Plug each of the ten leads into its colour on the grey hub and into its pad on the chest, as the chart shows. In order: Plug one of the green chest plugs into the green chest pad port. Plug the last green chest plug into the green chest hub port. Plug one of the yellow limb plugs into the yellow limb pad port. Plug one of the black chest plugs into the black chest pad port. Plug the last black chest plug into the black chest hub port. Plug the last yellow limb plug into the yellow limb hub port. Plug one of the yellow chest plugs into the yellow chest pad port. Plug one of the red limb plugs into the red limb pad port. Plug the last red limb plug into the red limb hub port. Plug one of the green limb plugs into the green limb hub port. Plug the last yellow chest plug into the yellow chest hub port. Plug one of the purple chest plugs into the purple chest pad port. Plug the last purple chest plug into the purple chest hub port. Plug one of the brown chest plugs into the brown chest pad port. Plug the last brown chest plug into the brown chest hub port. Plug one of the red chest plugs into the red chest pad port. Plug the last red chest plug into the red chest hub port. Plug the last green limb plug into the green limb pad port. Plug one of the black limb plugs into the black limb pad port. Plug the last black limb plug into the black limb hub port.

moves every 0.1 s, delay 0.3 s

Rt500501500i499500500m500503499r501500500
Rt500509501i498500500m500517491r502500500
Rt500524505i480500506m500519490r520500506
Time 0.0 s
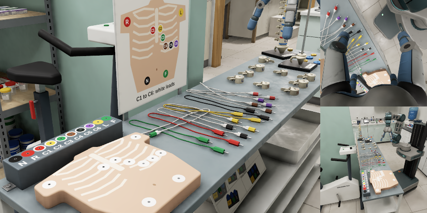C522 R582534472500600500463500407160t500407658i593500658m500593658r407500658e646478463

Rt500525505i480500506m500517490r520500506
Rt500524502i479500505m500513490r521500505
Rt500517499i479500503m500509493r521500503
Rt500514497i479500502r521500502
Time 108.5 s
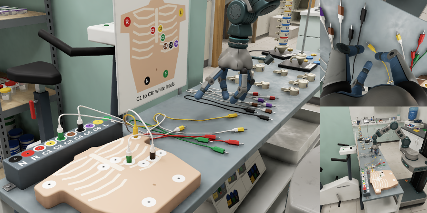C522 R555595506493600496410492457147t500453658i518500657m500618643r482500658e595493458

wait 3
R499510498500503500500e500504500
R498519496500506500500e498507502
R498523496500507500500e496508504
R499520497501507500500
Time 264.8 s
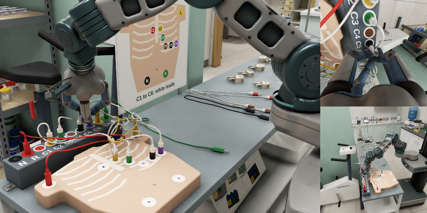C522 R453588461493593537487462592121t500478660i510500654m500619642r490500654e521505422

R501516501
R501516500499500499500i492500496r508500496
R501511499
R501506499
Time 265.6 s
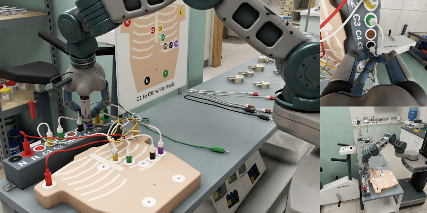C522 R453590461494596529487471595121t500478660i510500653m500619642r489500654e521506425

Rt500491498i506500500r494500500
hold
Rt500491497i506500500r494500500
Rt500488499i506500500r494500500
Rt500486499i507500501r496500501
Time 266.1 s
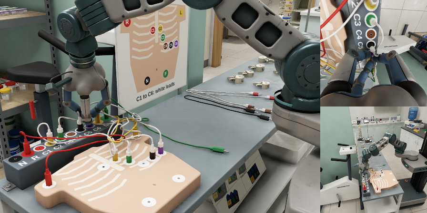C522 R453590461495596529486471595127t500472659i512500653m500619642r487500654e521506425

Rt500486500i504500503r498500502
Rt500491500i500500502r501500502
Ri498500502
Ri500500502r501500502
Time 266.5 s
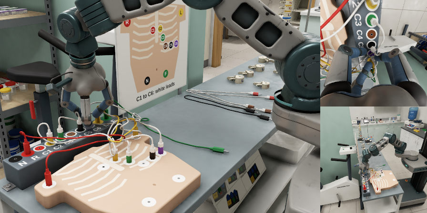C522 R453590461495596529486471595142t500457657i517500653m500619642r481500655e521506425

hold
Ri502500502
Ri502500502
R500498500
R500487500
R500474500
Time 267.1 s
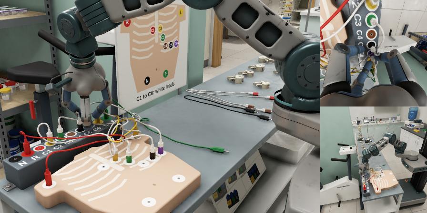C522 R453590461495596529486471595147t500453657i516500656m500619642r482500658e521506425

R502464498
R507461495
R519468486499497499500
R532479477499494499500
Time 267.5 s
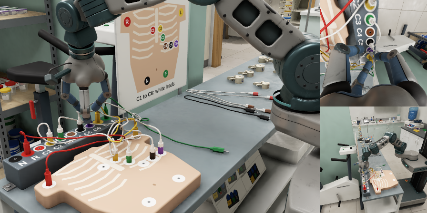C522 R453581460494596529486471595147t500453657i517500657m500619642r482500658e522502424

R542490472498493499500
R546497471498493499500
R548501477498492499500
R551501485497492499500
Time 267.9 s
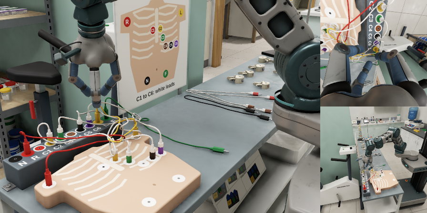C522 R465571452493596527479472594147t500453657i518500657m500619642r482500658e536492422

R553500499496492498500
R553500512497492498500
R550501523497492498500
R547500529497492499500
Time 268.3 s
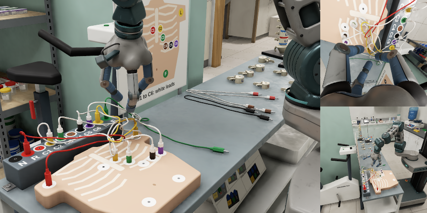C522 R486571446491597523468475591147t500453657i518500657m500619642r482500658e558483424

R544500532497493499500
R544500533498493498500
R544500533498493498500e534499510
R544500534498493498500
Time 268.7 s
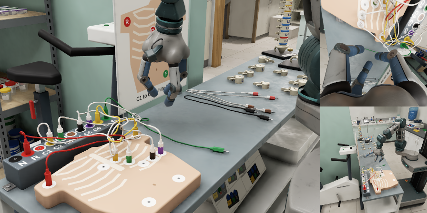C522 R506571457490598519457478588147t500453657i518500657m500619642r482500658e577480429

R545500534498493499500
R543500533498493499500
R544500532498493498500
R544499533499493498500
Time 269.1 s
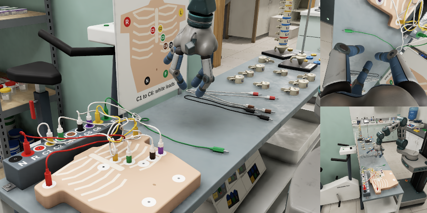C522 R524571472490598515448482583147t500453657i518500657m500619642r482500658e591479432

R543500533499493499500
R543500533498493499500
R544500533498493498500
R544500533499493498500
